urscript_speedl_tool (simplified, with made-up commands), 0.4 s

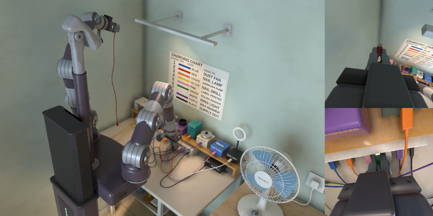R 119 1123 1458, 19 96 20, 72 0 -69, 15. L -227 480 1617, 39 42 82, 87 10 -47, 15. Base. Camera 1154, 2 51 86, 100 -4 0

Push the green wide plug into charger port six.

right: speedl(in_tool([0.011, 0.002, 0.005, 0.00, 0.00, 0.00]), a=5)
right: rq_move(255)
left: speedl(in_tool([0.000, -0.001, -0.002, 0.00, 0.00, 0.00]), a=5)
left: rq_move(255)
set_base([0.000, 0.000, 0.000])
